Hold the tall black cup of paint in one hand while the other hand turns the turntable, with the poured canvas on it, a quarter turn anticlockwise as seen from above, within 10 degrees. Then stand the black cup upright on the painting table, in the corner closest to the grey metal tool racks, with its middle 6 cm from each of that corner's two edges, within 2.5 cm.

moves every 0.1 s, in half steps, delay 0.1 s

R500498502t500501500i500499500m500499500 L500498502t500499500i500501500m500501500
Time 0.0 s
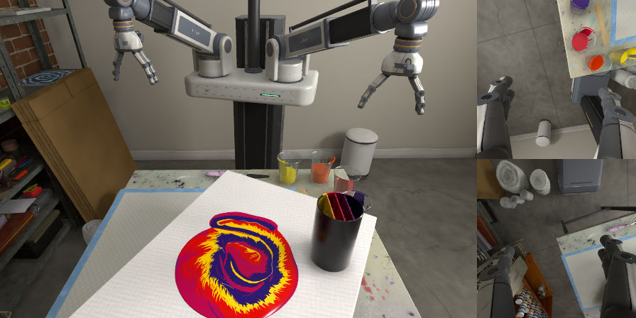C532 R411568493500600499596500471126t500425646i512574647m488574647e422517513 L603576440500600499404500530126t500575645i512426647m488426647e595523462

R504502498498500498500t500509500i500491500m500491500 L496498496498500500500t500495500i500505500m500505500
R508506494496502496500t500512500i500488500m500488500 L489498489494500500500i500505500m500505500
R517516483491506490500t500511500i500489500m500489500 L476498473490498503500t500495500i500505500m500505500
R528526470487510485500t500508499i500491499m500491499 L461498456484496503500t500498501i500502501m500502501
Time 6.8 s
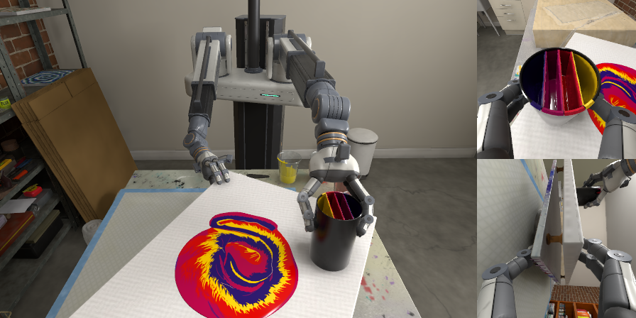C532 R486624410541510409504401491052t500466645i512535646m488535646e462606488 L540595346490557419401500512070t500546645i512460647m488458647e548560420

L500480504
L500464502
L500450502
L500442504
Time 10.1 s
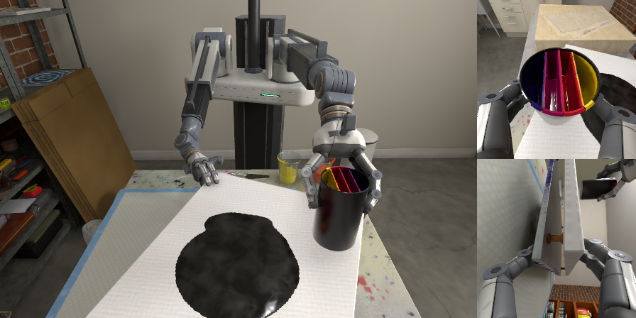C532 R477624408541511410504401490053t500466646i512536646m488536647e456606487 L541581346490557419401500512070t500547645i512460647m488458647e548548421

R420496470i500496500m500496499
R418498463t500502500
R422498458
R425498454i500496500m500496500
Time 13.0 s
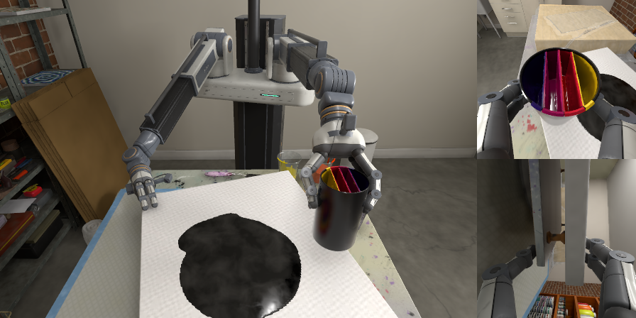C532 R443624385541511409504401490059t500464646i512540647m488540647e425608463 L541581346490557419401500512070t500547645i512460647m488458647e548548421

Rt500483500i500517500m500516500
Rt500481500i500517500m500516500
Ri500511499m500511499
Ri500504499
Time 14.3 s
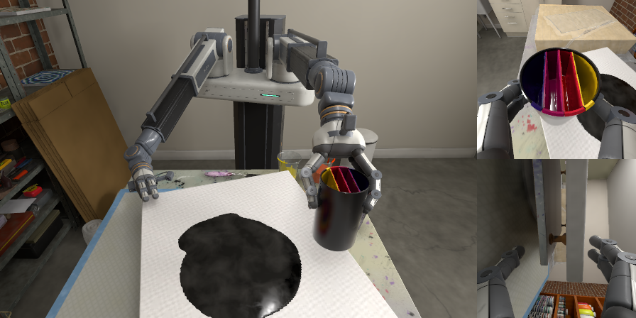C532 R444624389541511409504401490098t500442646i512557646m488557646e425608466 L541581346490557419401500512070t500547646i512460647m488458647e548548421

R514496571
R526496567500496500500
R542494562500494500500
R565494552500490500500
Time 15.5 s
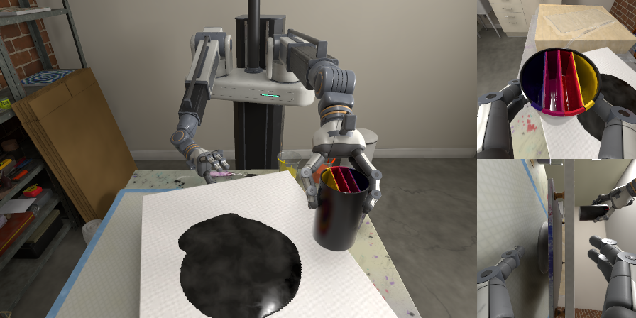C532 R488623418558512420507401491098t500442646i512557646m488557646e453605489 L541581346490557419401500512070t500547646i512460647m488458647e548548421

R579500520498488500500
R557500517500492500500
R539500512500494500500
R521500509
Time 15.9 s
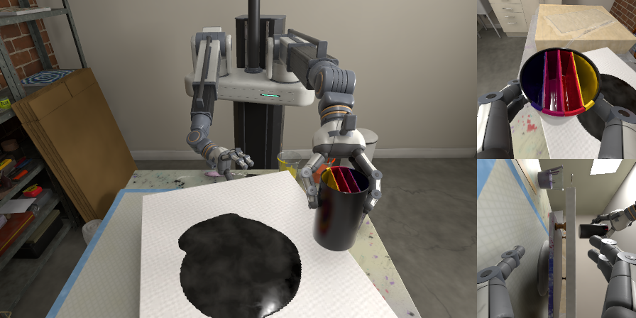C532 R503624421564511424507401491098t500442646i512557646m488557646e464606490 L541581346490557419401500512070t500547646i512460647m488458647e548548421

R508498504
hold
hold
hold
R504498496t500506499i500494500m500495500
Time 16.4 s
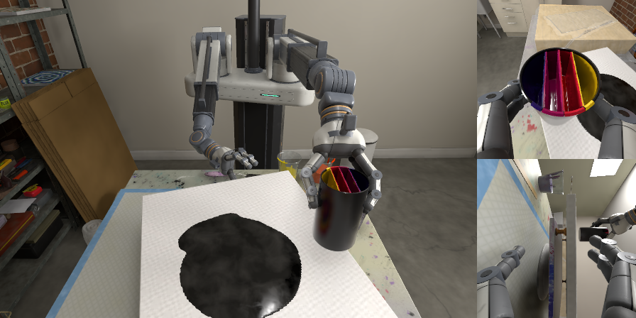C532 R505624422564511424507401492098t500442646i512557646m488557646e466606491 L541581346490557419401500512070t500547645i512460647m488458647e548548421

R509496485
R520496469i500494500m500495500
R528496456500502500500t500502500i500494500m500495500
R533496448i500494500m500495500
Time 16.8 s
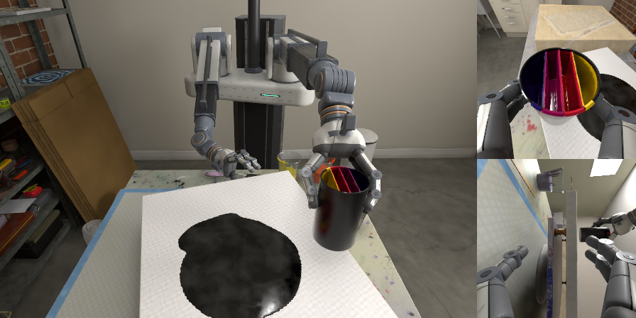C532 R508624417564511424507401492087t500448645i512552646m488552646e467606487 L541581346490557419401500512070t500547646i512460647m488458647e548548421

R531494448498504498500t500501500i500494500m500495500
R528496456t500503500i500494500m500495500
R522496467t500504500i500494500m500495500
R515496477t500504500i500494500m500495500
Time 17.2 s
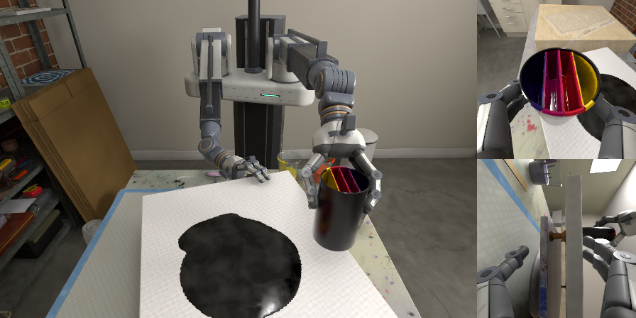C532 R514624407563510423506401492079t500449645i512545646m488547646e473607478 L541581346490557419401500512070t500547646i512460647m488458647e548548421

R509496487t500504500i500495500m500495500
R504496496t500504500i500495500m500495500
Rt500504500i500495500m500495500
Rt500504500i500495500m500495500
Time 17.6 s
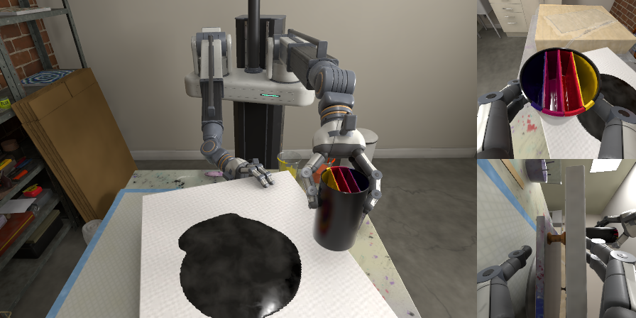C532 R516624404563510423506401492069t500454645i512539646m488541646e475607474 L541581346490557419401500512070t500547646i512460647m488458647e548548421

Rt500505500i500500501m500495500
Rt500505500i500501500m500495500
Rt500505500i500501500m500499500
R500498502t500505500
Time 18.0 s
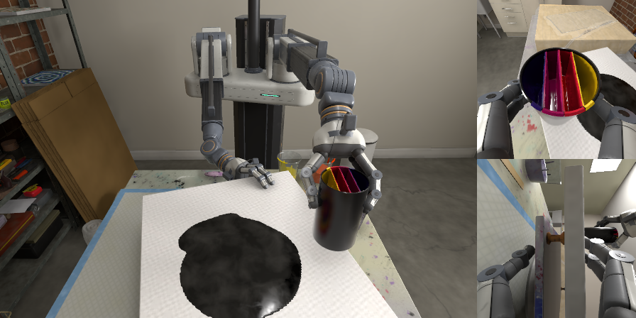C532 R516624404563510423506401492062t500459645i512539647m488537646e475607474 L541581346490557419401500512070t500547645i512460647m488458647e548548421

Rt500505500
Rt500505500
Rt500505500m500499500
Rt500505500m500499500
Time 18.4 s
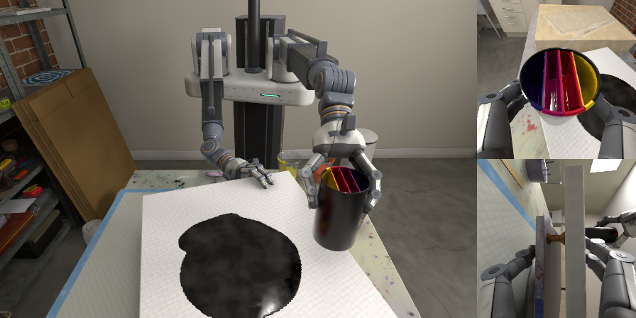C532 R516624404563510423506401492057t500465645i512539646m488538646e475607474 L541581346490557419401500512070t500547646i512460647m488458647e548548421

Rt500505500m500499500
Rt500501500i500498500m500498500
Rt500504499i500495500m500494500
Rt500507498i500492499m500491499
R496496502t500506499i500494500m500493500
R492496504t500504499i500496499m500496499
R482498509t500503500i500497500m500497500
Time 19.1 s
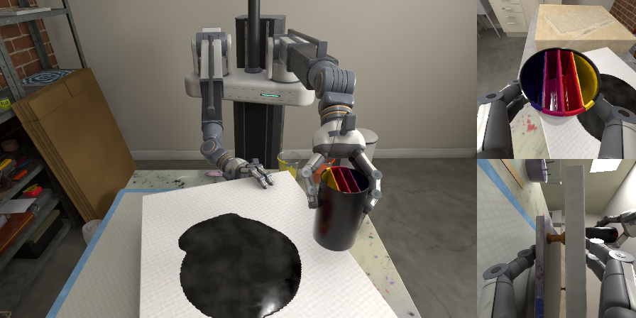C532 R515624404563510423506401492053t500467645i512538646m488538647e475607474 L541581346490557419401500512070t500547645i512460647m488458647e548548421

R471498512500498500500i500498500
R455498515500494500500t500502500m500497500
R441498515502494500500i500498500
R429498514502494500500i500498500
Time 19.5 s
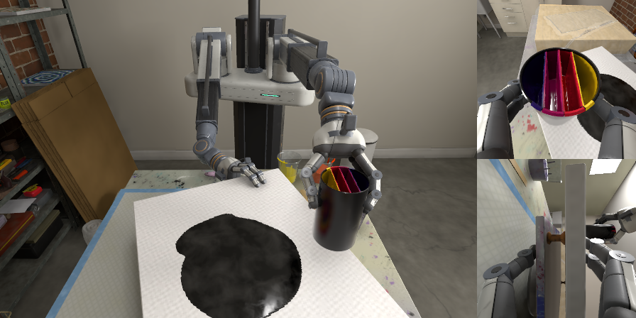C532 R509624406565510425507400492054t500467646i512538646m488538647e470607475 L541581346490557419401500512070t500547645i512460647m488458647e548548421

R421496512500492500500m500497500
R414498507500490500500t500501500i500499500
R412498501500490500500
R412498495500492502500
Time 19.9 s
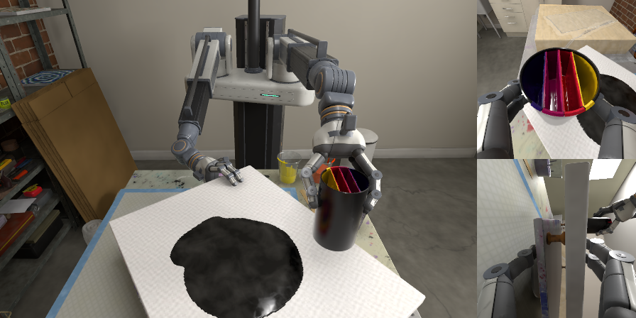C532 R493624408569510428507401492055t500467646i512539647m488539647e455607475 L541581346490557419401500512070t500547645i512460647m488458647e548548421

R413496491500492500500m500497499
R421498488500492500500
R433498486500492500500
R445498485
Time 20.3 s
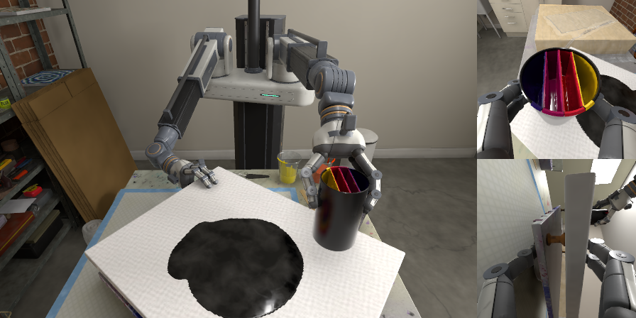C532 R476624405573510432508401493055t500466646i512539647m488539647e439607470 L541581346490557419401500512070t500547646i512460647m488458647e548548421

R457496486500496500500
R467496490
R480496493500498500500
R490498499t500501499
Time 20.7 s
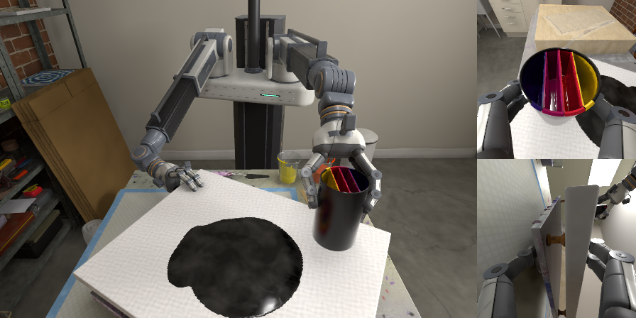C532 R468624402575510434508401493055t500466646i512539647m488539646e429608465 L541581346490557419401500512070t500547645i512460647m488458647e548548421

hold
R498498502
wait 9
Rt500501500m500498500 L492494508500502500500
Ri500499500m500499500 L485494515500504500500
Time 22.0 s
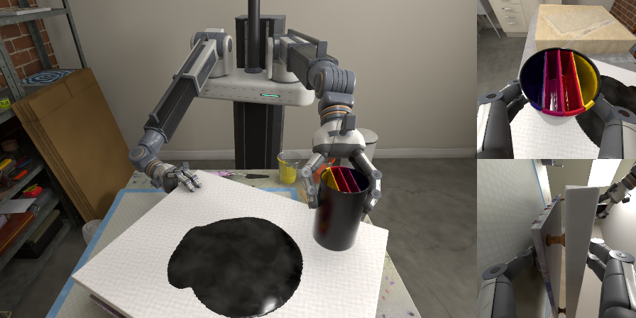C532 R467624402575510435508401493055t500466645i512539647m488539646e428608465 L541581346490557419401500512070t500547646i512460647m488458647e548548421

Rt500499500i500501500m500501500 L470494528500508500500
Rt500498500i500502500m500502500 L458496540500510500500
Rt500496500i500503500m500503500 L441498555500514500500
R498496504t500495500i500504500m500504500 L430498566500518500500
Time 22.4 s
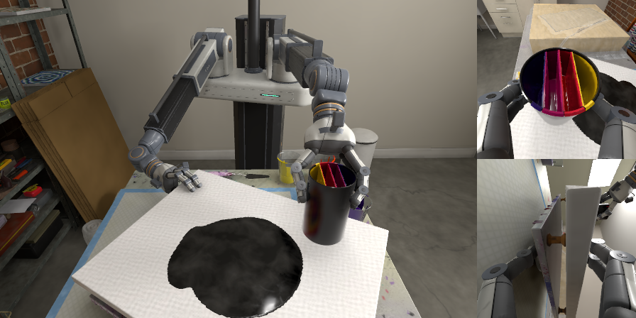C532 R467624402575510435508401493057t500466645i512540647m488540647e428608465 L535581350486557419401500517070t500547646i512460647m488458647e545548425

R492496508t500487500i500510500m500510500 L420498573500522500500
R483496513t500480500i500517500m500517500 L416496577500524500500
R465496522t500482500i500514500m500513500 L412498579500524500500
R450496531i500508500 L414498579500522500500
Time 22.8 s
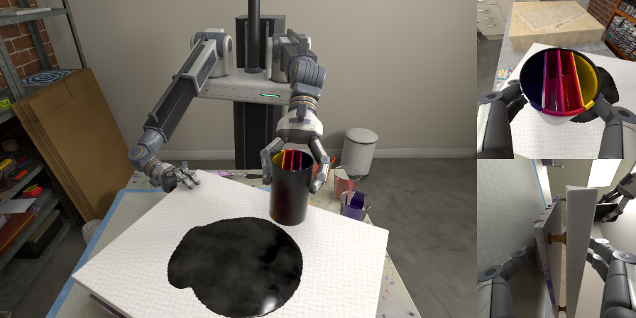C532 R466624403575510435508401493078t500454645i512549647m488549647e427608466 L520581364475557422405500530070t500547646i512460647m488458647e538548437

R438496538t500495500 L414500577500522500500
R434496540500502500500 L414500577500524500500
R430496538500504500500 L414500577500524502500
R426496536500508500500 L414500577502524502500
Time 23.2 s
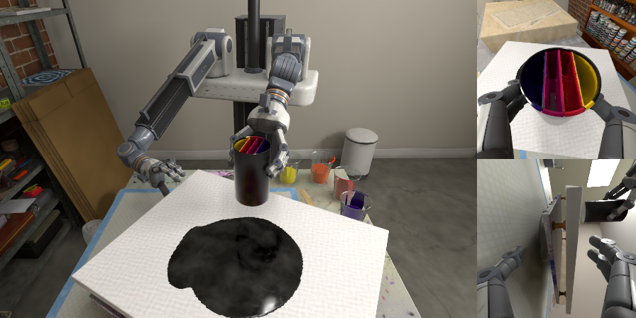C532 R454624409575510434508401493097t500443645i512557647m488557647e417608472 L502582379464557427411501545070t500547646i512460647m488458647e529549449

R416494537500512500500 L414500577502522500500
R406494537500516500500 L414500577500522500500
R400496540500518500500 L414502579500524500500
R398496540500518500500 L416504577500524500500
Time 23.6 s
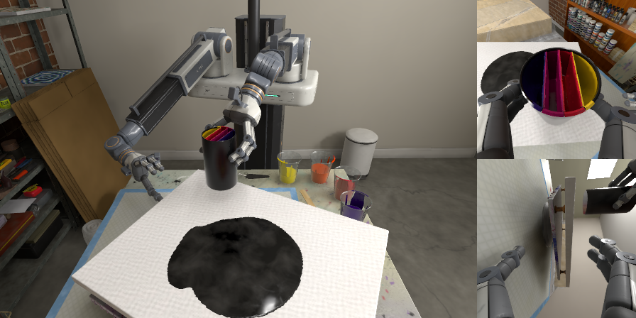C532 R437623416569510429507401492098t500442646i512557647m488557647e406607481 L484583395453558433419500558070t500547646i512460647m488458647e521550459

R398496540500518500500 L416508577500524500500
R398498538500520500500 L416510577500522502500
R400498538500520500500 L416514577500524502500
R400498540500518502500 L418518575500524500500
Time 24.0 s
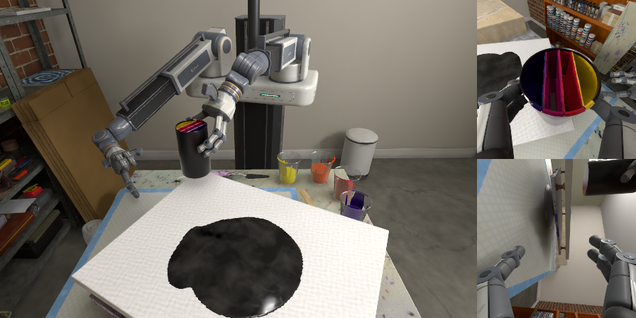C532 R416623424559510420506401491098t500442646i512557647m488557647e394607491 L467585410443557442429500570070t500547646i512460647m488458647e512552469

R400496540500518502500 L418522575500524500500
R402498538500518500500 L418526575500522500500
R416498533500516500500 L420528575502522502500
R431498528500514500500 L422532574502524500500
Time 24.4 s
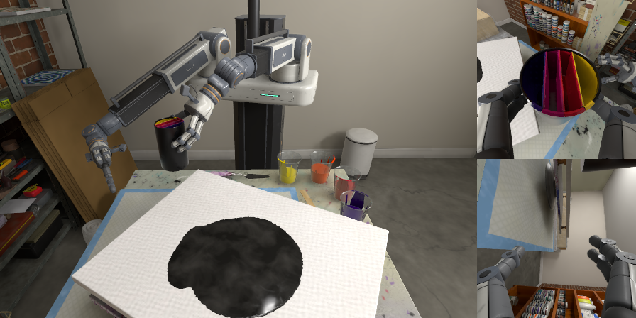C532 R395623431549511413505401491098t500442646i512557647m488557647e382607501 L450590425434557451441500581070t500547646i512460647m488458647e503556476

R453496519500510500500 L422534572500524500500
R471496514500506500500 L422536572500524500500
R488496507 L422540572500522502500
L426542570500522500500
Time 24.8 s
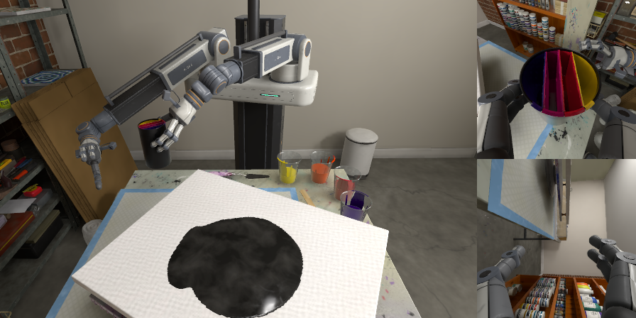C532 R384623435542511410504401490098t500442646i512557647m488557647e375607506 L431599441427558464456500590070t500547646i512460647m488458647e490564484

L435550562500520500500
L449558549500516500500
L468564534500510502500
L483562521500506502500
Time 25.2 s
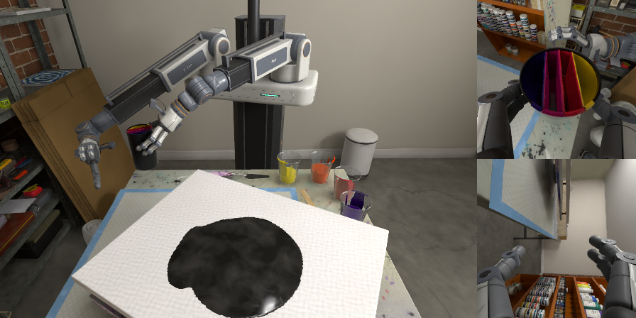C532 R384623435542511410504401490098t500442646i512557647m488557647e375607506 L418610453423558473468500595070t500547646i512460647m488458647e482574488

L495554510
L500542504
R500496502 L502530502
L502522502
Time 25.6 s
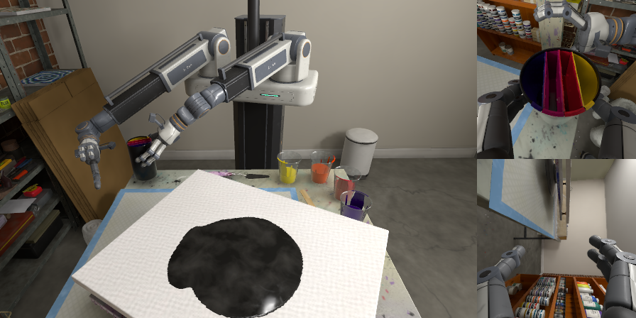C532 R384623435542511410504401490098t500442646i512557647m488557647e375607506 L417621455422557475469500595070t500547646i512460647m488458647e481581488

L502516502
L502512502
hold
hold
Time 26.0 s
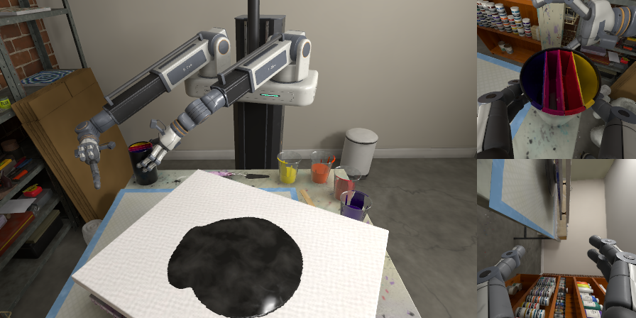C532 R384623435542511410504401490098t500442646i512557647m488557647e375607506 L417625455422557475469500595070t500547646i512460647m488458647e481584488

hold
hold
hold
R504496500
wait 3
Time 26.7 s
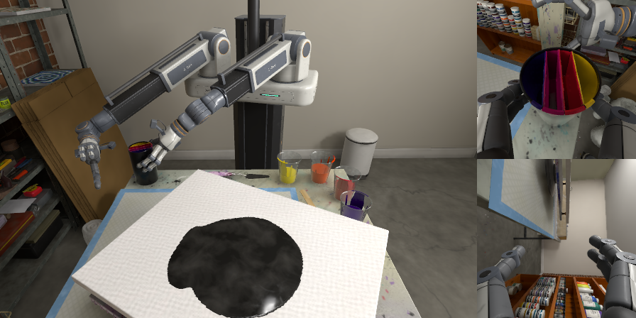C532 R384623435542511410504401490098t500442646i512557647m488557647e375607506 L417625455422557475469500595070t500547646i512460647m488458647e481584488

Lt500491499i500507499m500507500
R502498500 Lt500501500i500501500m500501500
L502498502t500502500i500499500m500498500
L502494502t500502500i500497500m500497500
L506490504t500503500i500496500m500496500
L512486505t500507500i500488500m500491500
L520478507t500517500i500482500m500484500
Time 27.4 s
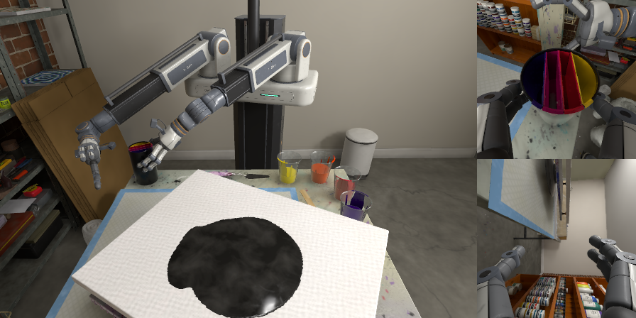C532 R384623435542511410504401490098t500442646i512557647m488557647e375607506 L417624455422557475469500595078t500550645i512457647m488455647e481584488

L529470510t500511500i500483500m500484500
L539460514t500507500
L549452515
L553446517
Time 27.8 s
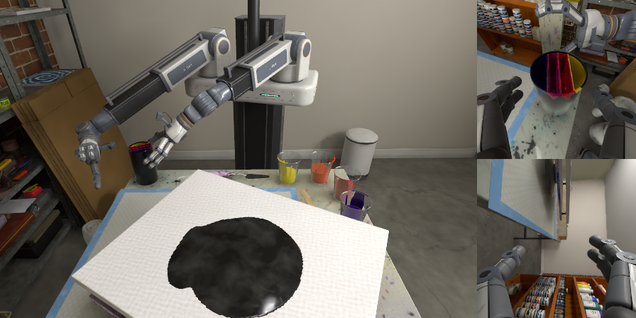C532 R384623435542511410504401490098t500442646i512557647m488557647e375607506 L423618457422557475469500595107t500563646i512439647m488439647e486579490

L551446517
L543454516
L537464512
L525474509
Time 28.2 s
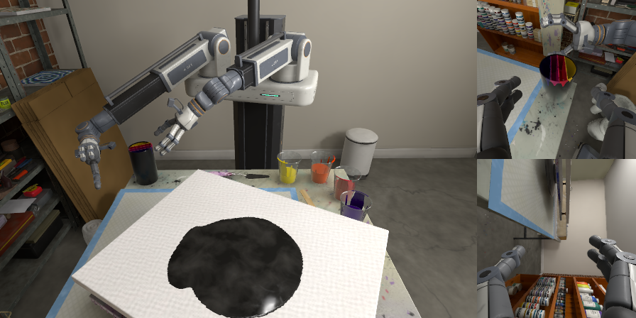C532 R384623435542511410504401490098t500442646i512557647m488557647e375607506 L433609460422557475469500595108t500563646i512438647m488438647e495571494

L516482505
hold
hold
L502498502
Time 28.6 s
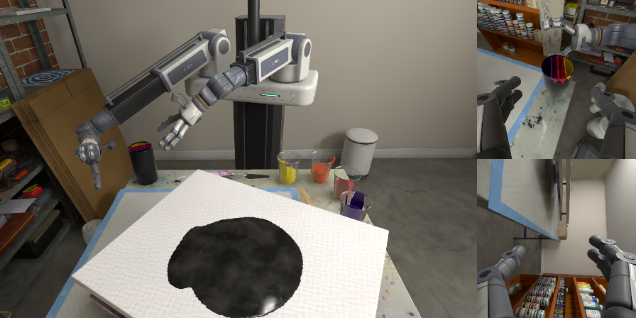C532 R384623435542511410504401490098t500442646i512557647m488557647e375607506 L435606461422557475469500595108t500563646i512438647m488438647e499568496

hold
hold
hold
hold
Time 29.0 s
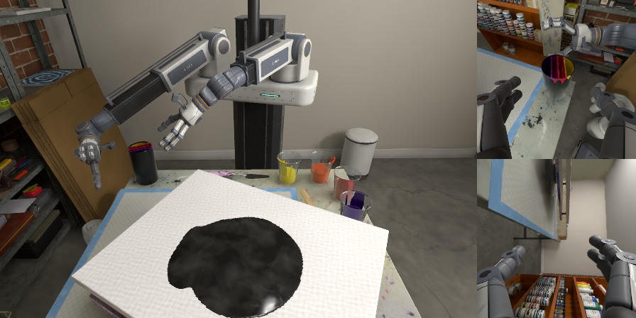C532 R384623435542511410504401490098t500442646i512557647m488557647e375607506 L435606461422557475469500595108t500563646i512438647m488438647e499568496

L502498500
hold
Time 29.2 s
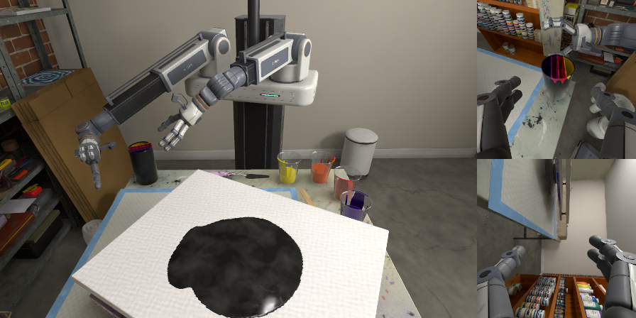C532 R384623435542511410504401490098t500442646i512557647m488557647e375607506 L435606461422557475469500595108t500563646i512438647m488438647e499568496

hold
hold
hold
hold
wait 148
done
